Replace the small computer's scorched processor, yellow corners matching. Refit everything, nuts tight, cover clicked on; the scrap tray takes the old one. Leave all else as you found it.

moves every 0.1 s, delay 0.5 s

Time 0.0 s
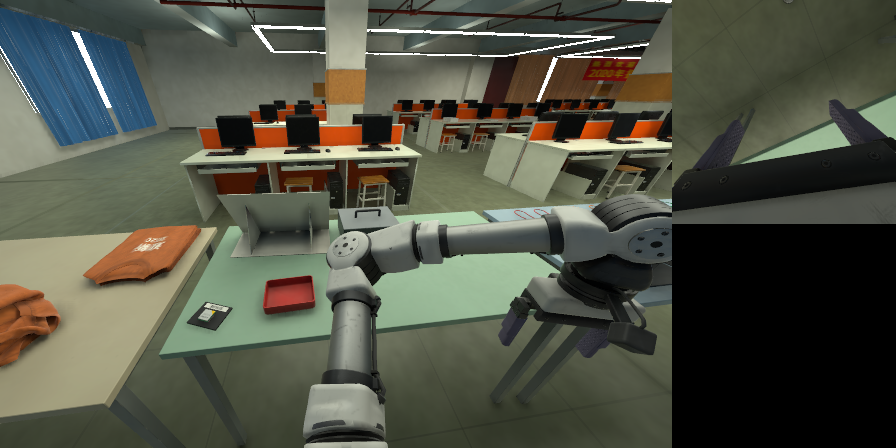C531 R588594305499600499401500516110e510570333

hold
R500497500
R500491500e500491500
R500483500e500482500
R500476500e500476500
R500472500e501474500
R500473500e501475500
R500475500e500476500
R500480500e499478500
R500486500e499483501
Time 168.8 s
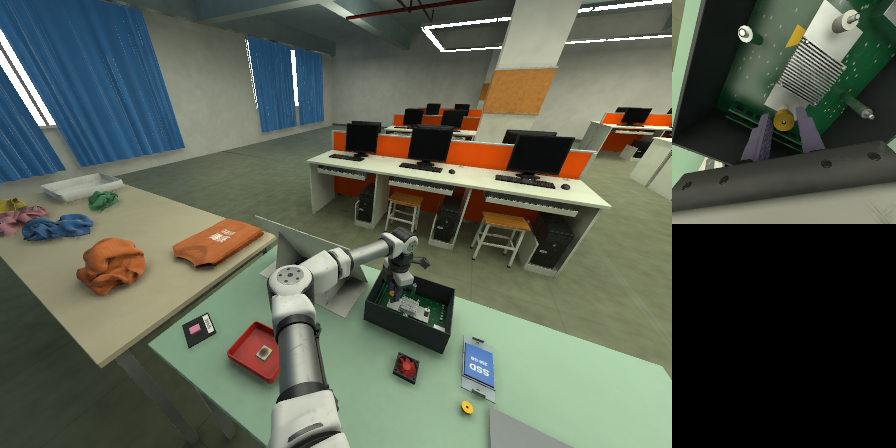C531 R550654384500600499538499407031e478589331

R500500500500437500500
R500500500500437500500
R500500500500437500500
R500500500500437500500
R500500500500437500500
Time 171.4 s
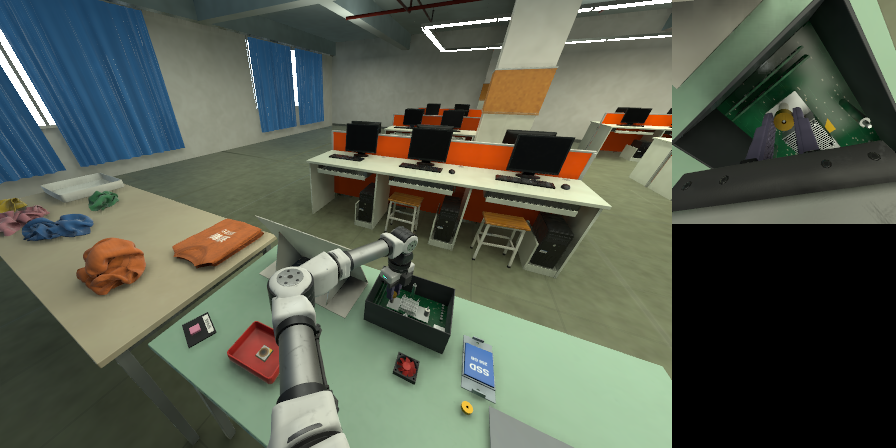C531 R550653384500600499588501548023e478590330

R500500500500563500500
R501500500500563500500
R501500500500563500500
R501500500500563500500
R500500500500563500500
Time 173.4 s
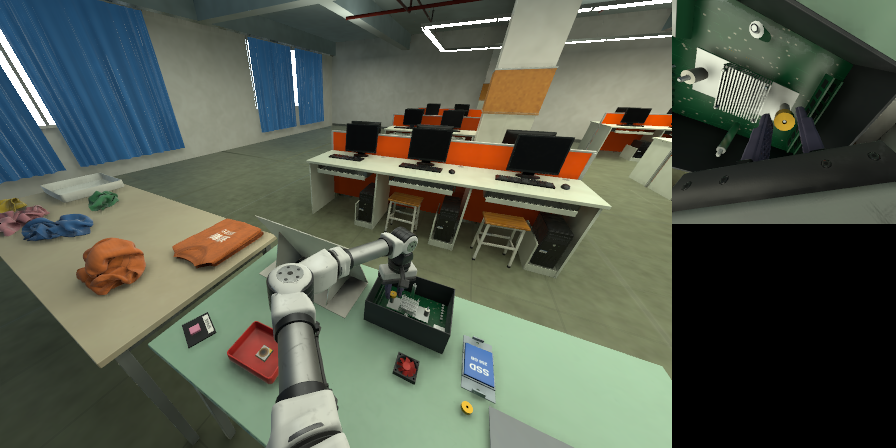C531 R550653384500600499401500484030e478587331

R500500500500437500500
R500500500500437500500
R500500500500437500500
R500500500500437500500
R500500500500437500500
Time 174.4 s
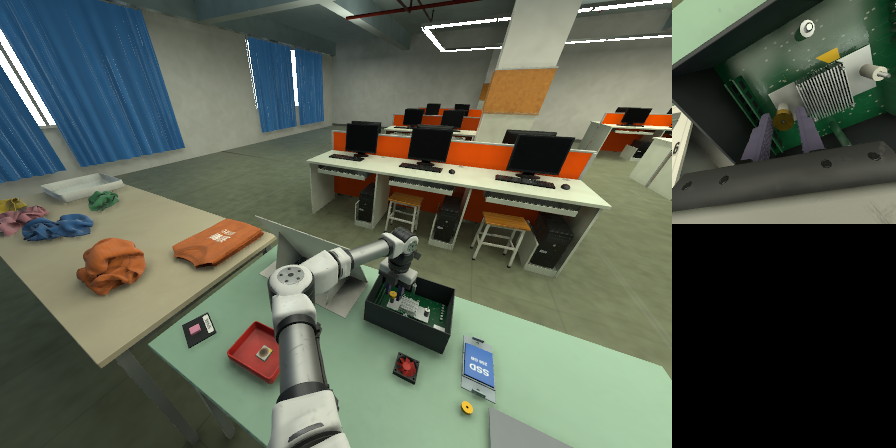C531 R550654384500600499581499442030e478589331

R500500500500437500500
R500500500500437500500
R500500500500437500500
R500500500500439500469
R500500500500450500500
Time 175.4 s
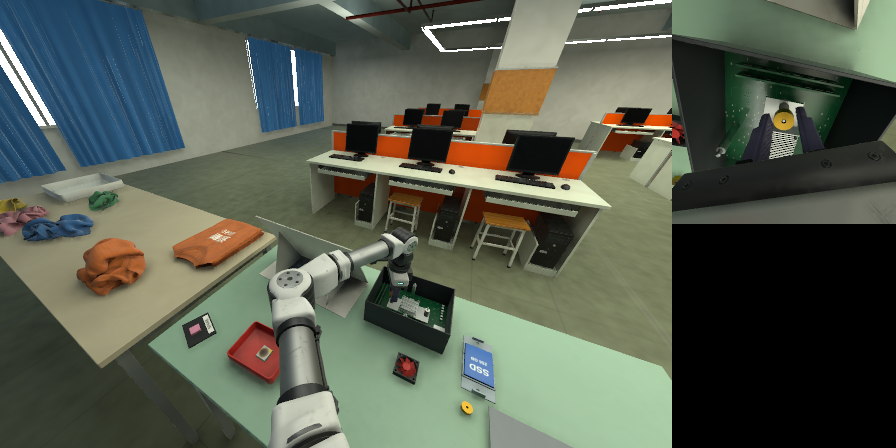C531 R550654384500600499507501600030e478591330

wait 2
R500500500500525500500e500502500
R500500500500550500500
R500500500500562500500
R500500500500563500500
R500500500500563500500
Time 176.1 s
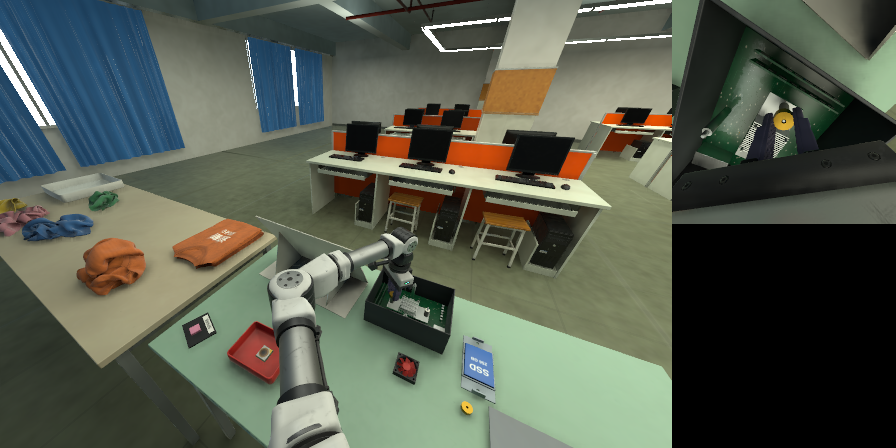C531 R550654384500600499473501596023e478591330

R500500500500563500500
R500500500500563500500
R500500501500563500500
R500500501500563500500
R500500501500563500500
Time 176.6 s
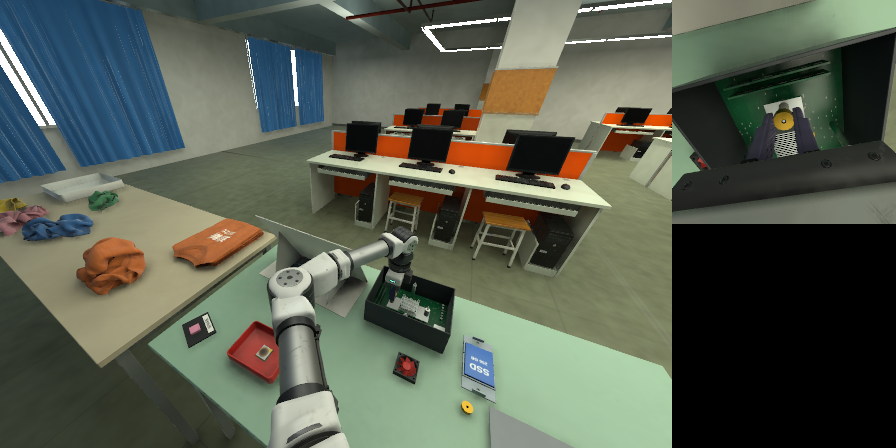C531 R550653384500600499559501581023e478590330

R501500501500563500500e501500500
R501500501500563500500
R501500501500563500500
R501500501500563499500
R501500500500563499500
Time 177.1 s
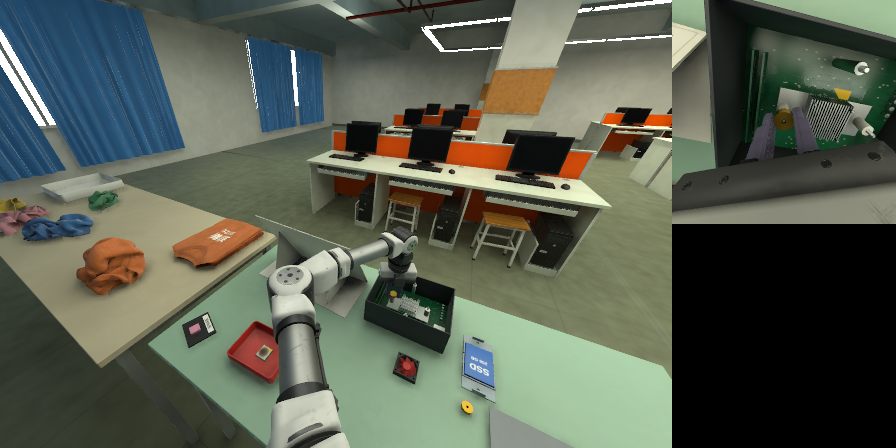C531 R550653384500600499598500483023e478589331

R501500500500563499500
R501500500500563500500
R501499500500563500500e499502499
R501499500500563500500
R501499500500563500500
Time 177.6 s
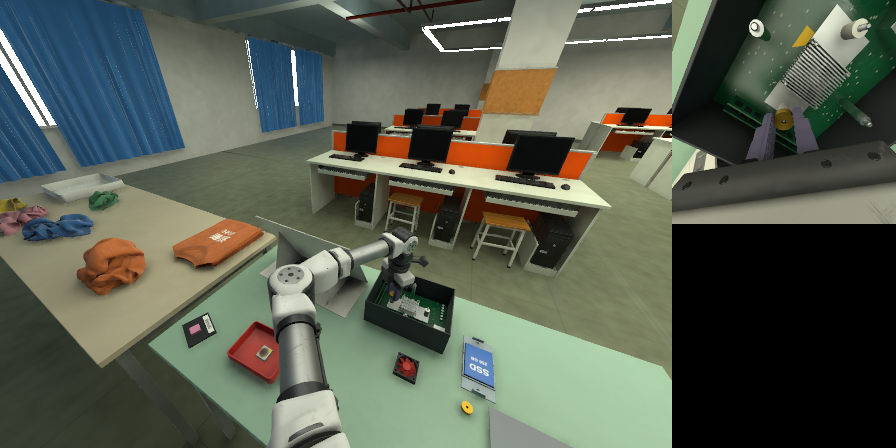C531 R550654384500600499527499404023e478588331

R501499500500563500500
R501499500500561500510
R501499500500551500508
R501499500500533500500
R501499500500495500500
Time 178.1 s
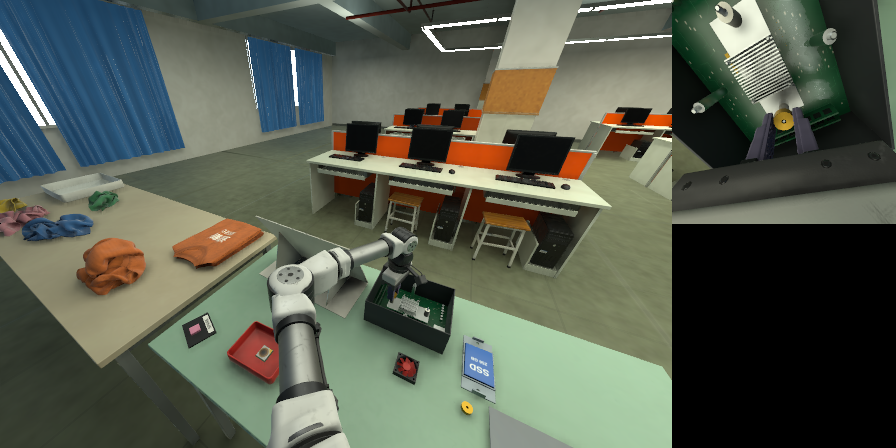C531 R550654384500600499425499434023e478588330

R499500500500459500500
R499501500500440500500
R499501500500437500500e500504500
R500500499500437500500
R500500499500437500500
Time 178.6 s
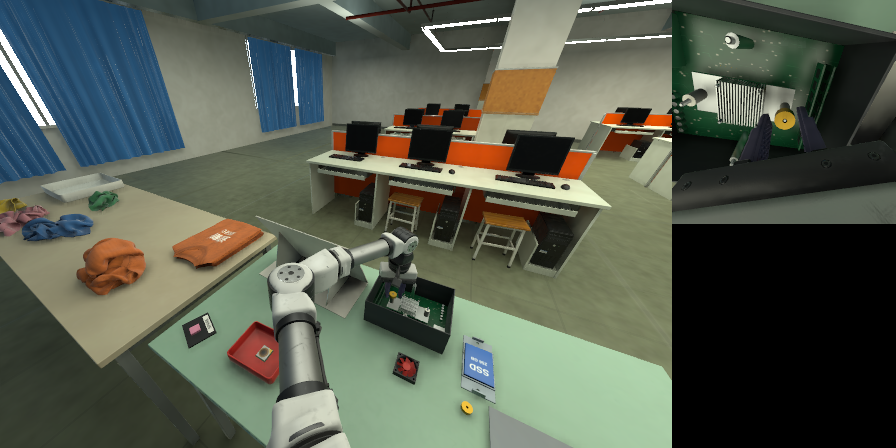C531 R550654384500600499400500510031e478587331

R500499500500437500500
R500500501500437499500
R500500501500437500500
R500500500500437500500
R500500500500437500500e500503500
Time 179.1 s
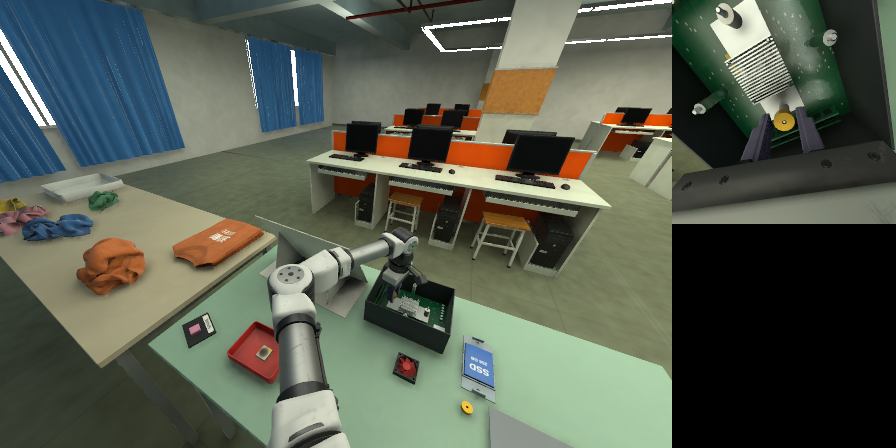C531 R550654384500600499442499419031e478588331

R500500500501437500500
R500500500500437500500
R500500500500437500500
R500500500500437500500
R500500500500437500500e499505499
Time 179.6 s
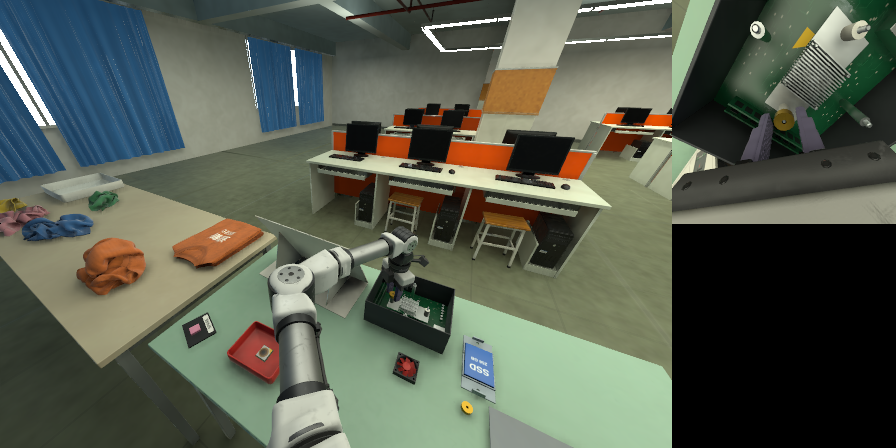C531 R550653384500600499548499412031e478588331

R500500499500437500500
R500501500500437500500
R500500500500437500500
R500500500500437500500
R500500500500437500500
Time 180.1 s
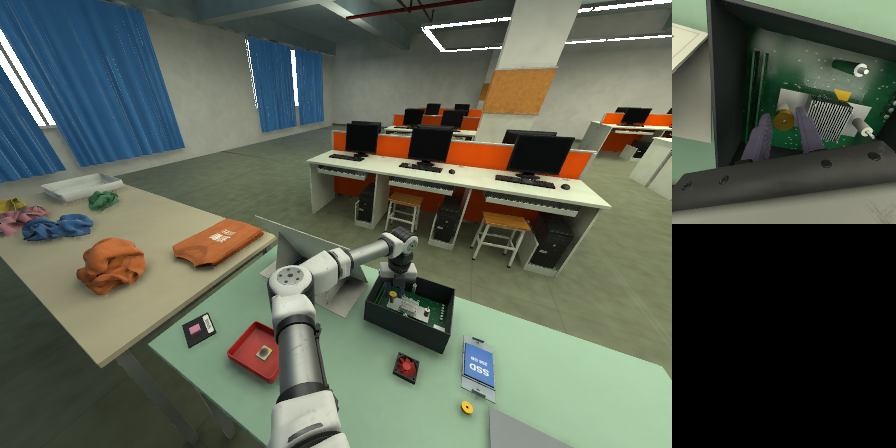C531 R550653384500600499600500505031e478589331

R500500500500439500469
R500500500500450500500
R500500500500464500500
R500500500500481500500
R500500500500493500500
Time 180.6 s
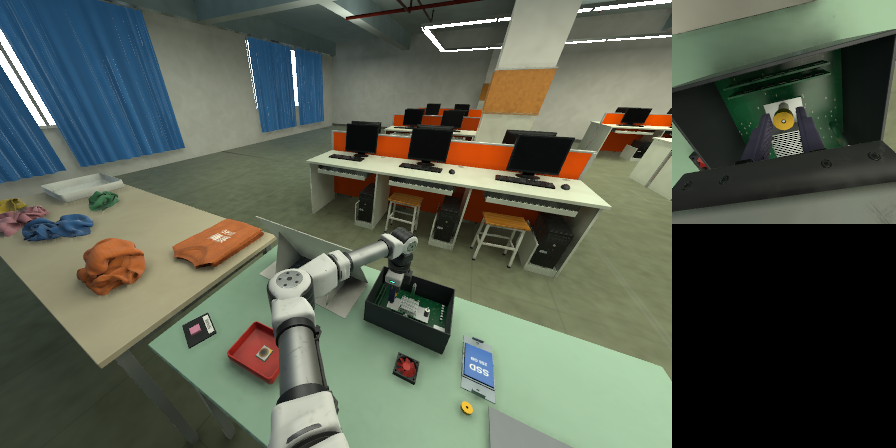C531 R550654384500600499538501592031e478591330

hold
hold
hold
hold
R500500500500523500500
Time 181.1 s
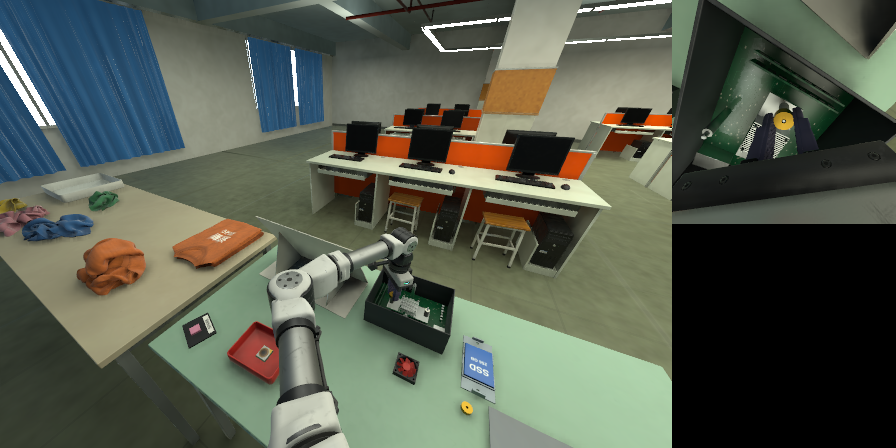C531 R550654384500600499474501597023e478592330

R500500500500546500500
R500500500500557500500
R500500500500558500500e500501500
R500500500500559500500
R500500500500559500500
R500500500500558500500
R500500500500558500500
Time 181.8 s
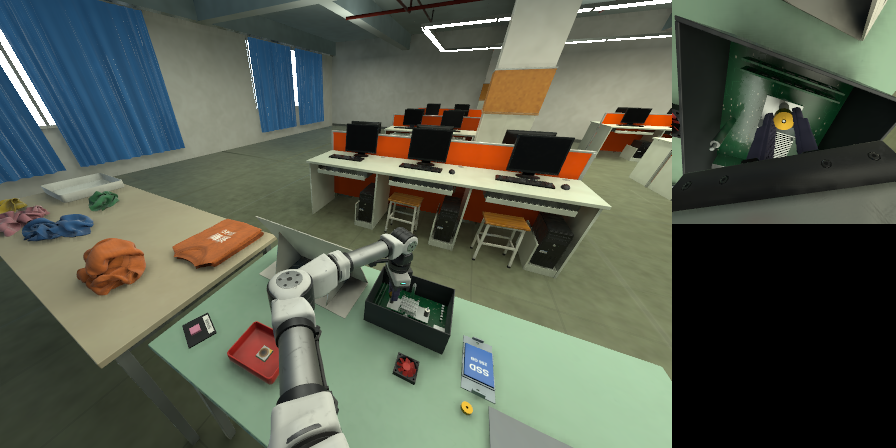C531 R550654384500600499504501600022e478591330

R500500500500558500500
R500500500500558500500
R500500500500559500500
R501500500500559500500
R501500500500558500500
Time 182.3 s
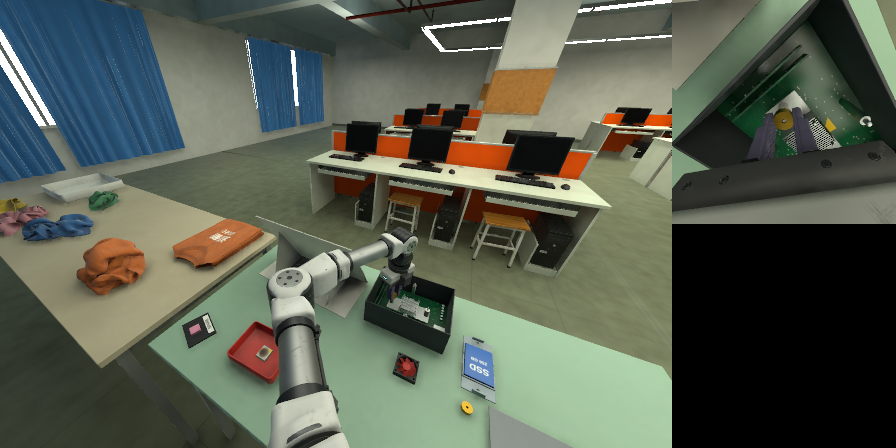C531 R550654384500600499588500547022e478590330

R501500500500558500500e499501499
R501500500500559500500
R501500500500559500500
R501500500500558500500
R501500500500558500500
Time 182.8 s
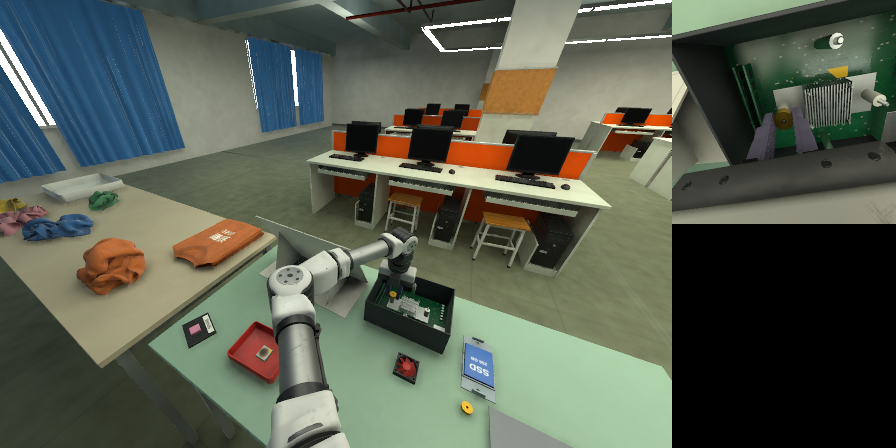C531 R550654384500600499585499448022e478589331

R501500500500559500500
R501500500500559500500
R501500500500558500500
R501500500500558500500
R501499500500559500500e500501500
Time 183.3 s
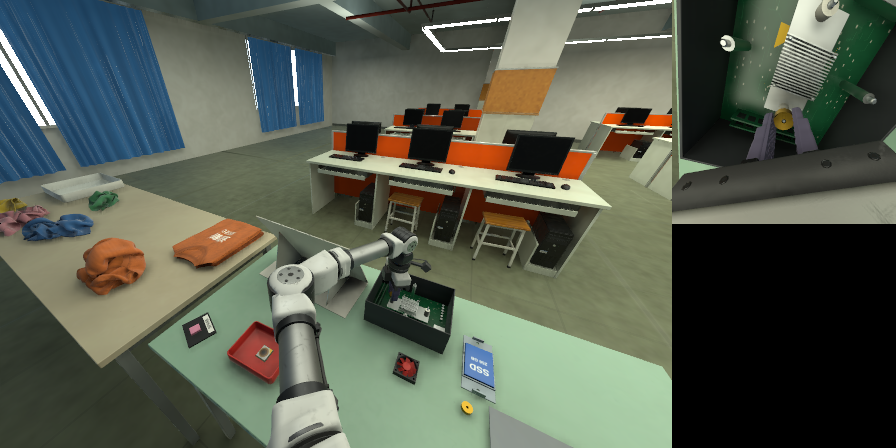C531 R550654384500600499499499400022e478588331

R501499500500559500500
R501499500500560500500
R501499500500556500500
R501499500500537500500
R500500500500516500500
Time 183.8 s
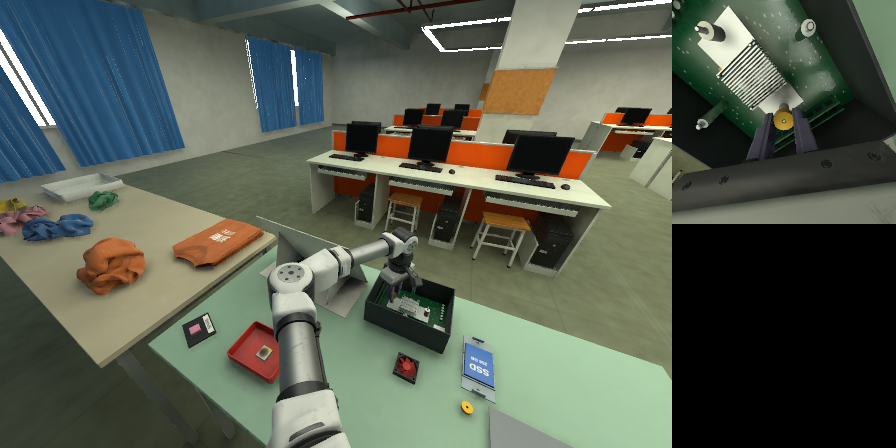C531 R550654384500600499419499441022e478587331

hold
hold
R500500499500501500510
R500500499500501500507
hold
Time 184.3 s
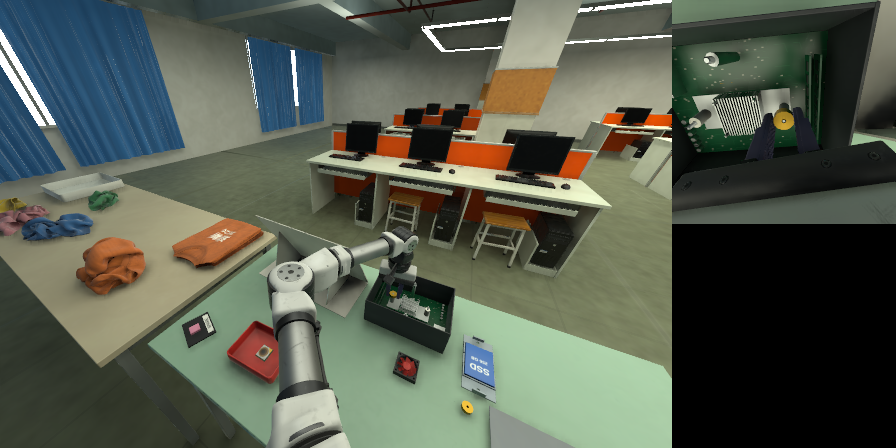C531 R550653384500600499407500538024e478587331

hold
R500500500
hold
hold
hold
hold
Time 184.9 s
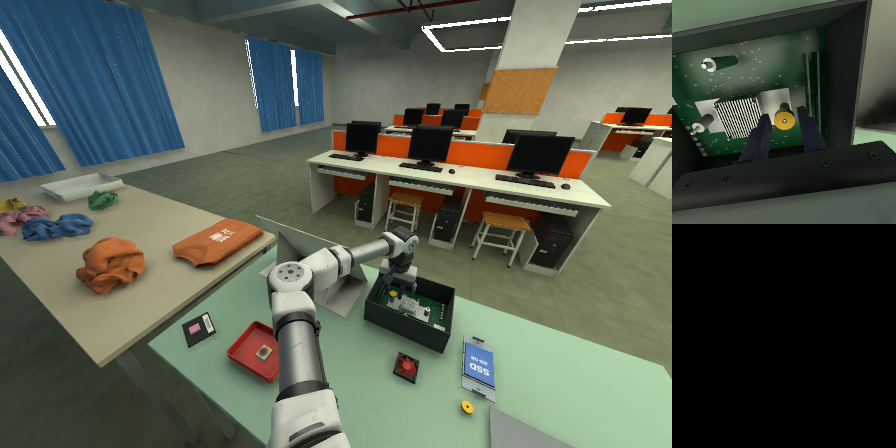C531 R550653384500600499409500541034e478587331

R500495500
R500489500500500500505
R500480499500499500500
R501475496500497500500
R506475487500490500500
R510478475500481500500
R515483462500470499500
R519487452500460499500e494494498
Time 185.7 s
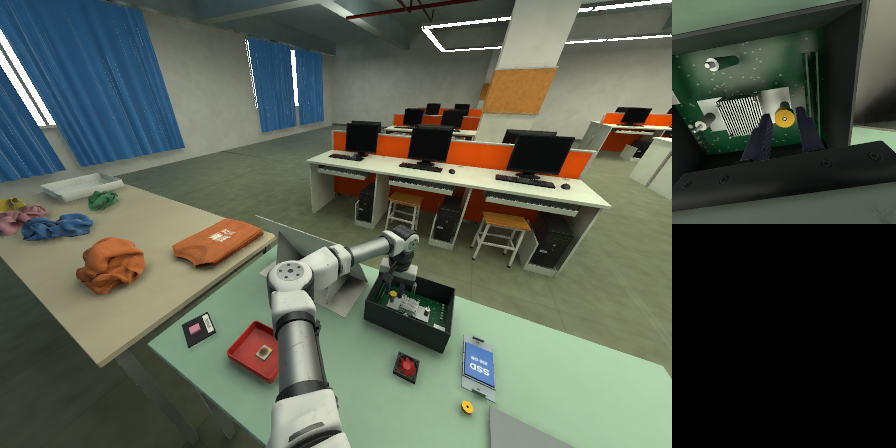C531 R550651384500600499409500541031e478585331

R522492446500454499500e497497499
R523496445499452500500
R522500444499451500500
R522502444499451499500
R523506444500451499500
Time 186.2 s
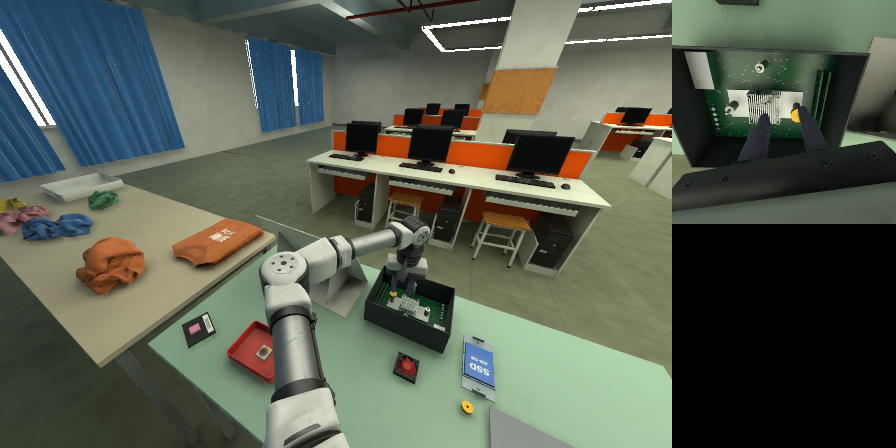C531 R554640374500600500401500516036e475579330

R523509445499451499500
R522513445499450500500
R521518447499450500500
R520524450499451499500
R517529456499452499500e525518505
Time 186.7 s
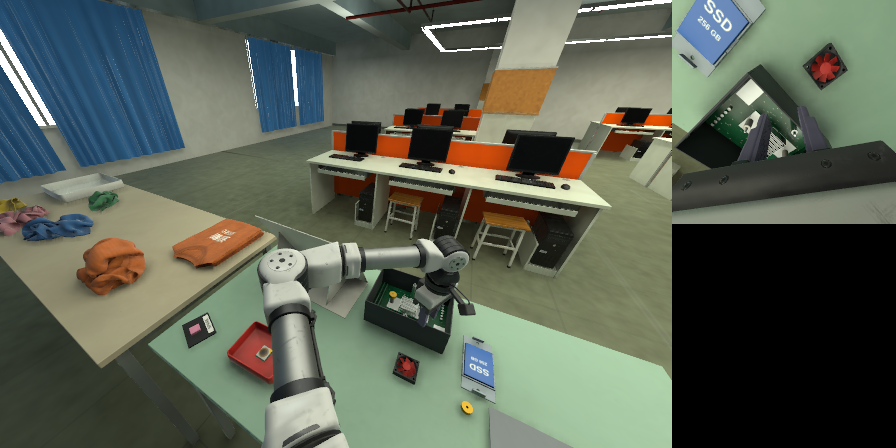C531 R565638346500600500422500437036e476577330

R513532467499454499500
R509531479499459500500
R504524490500470500500
R502516496500482499500
R500508499500492499500
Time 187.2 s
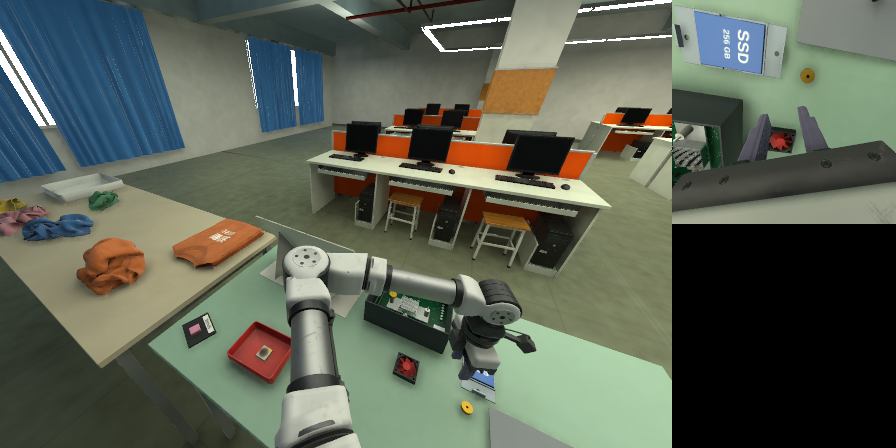C531 R576646319500600500498500400036e487578333

R500503500500497500500
hold
hold
R499503501
R499507501
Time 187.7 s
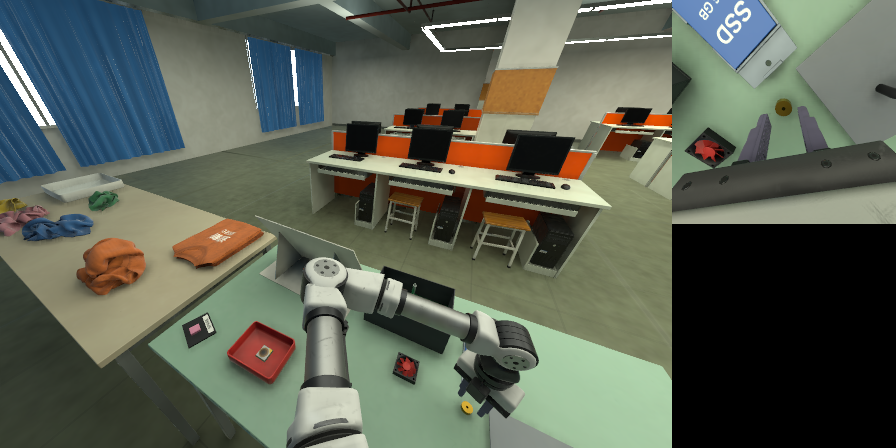C531 R580659309500600499557499417036e494587334

R500512501
R500514500
R500513500
R500510500500500500464
R500506500
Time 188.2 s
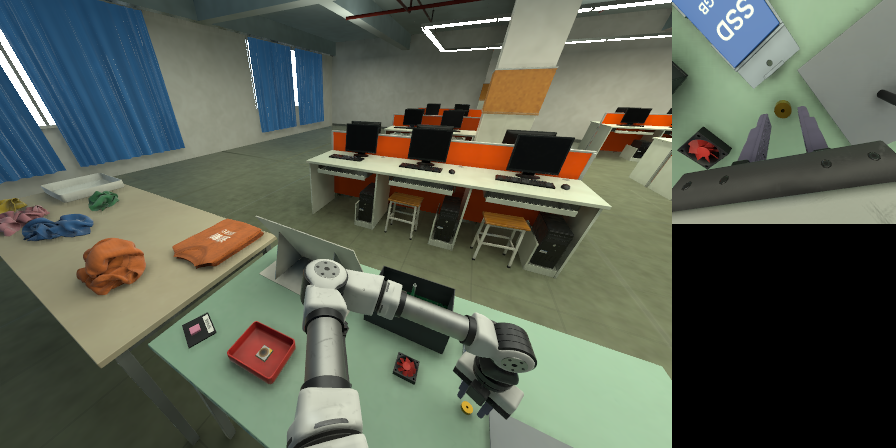C531 R580660309500600499559499419036e494588334

R499504500
hold
R500500500
hold
hold
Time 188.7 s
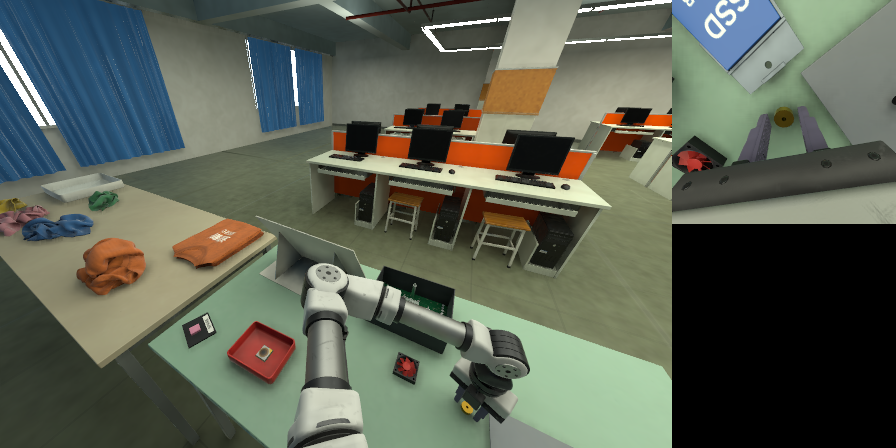C531 R580666309500600499559499419036e494591334

hold
hold
R500496500
R500490500500499500500
R500480500500495500500
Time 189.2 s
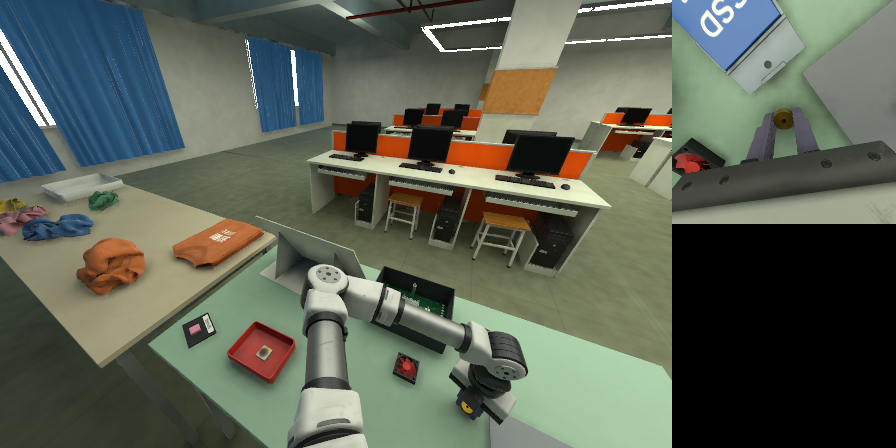C531 R580667309500600499559499419023e494591334

R500472502500489500500
R499465510500477500500
R499462520500466500500
R498462532500457500500
R497465540500453500500
R497470546500451500500e491487498
R497474549500450500500e492489498
